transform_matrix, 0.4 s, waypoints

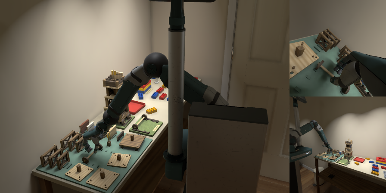R 128 625 47, -2 3 -100, 17 99 2, 20, tips 15 29 125, 21 64 125, 4 64 125. Base. Camera -966 6 931, 86 26 -44, 28 -96 -3
matrix: -0.986 0.166 -0.020 0.128 0.165 0.986 0.025 0.625 0.024 0.022 -0.999 0.047; gripper: 0.020; thumb: 0.015 0.029 0.125; index: 0.021 0.064 0.125; middle: 0.004 0.064 0.125
base: 0.000 0.000 0.000

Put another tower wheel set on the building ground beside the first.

matrix: -0.986 0.167 -0.019 0.128 0.166 0.986 0.027 0.624 0.023 0.023 -0.999 0.033
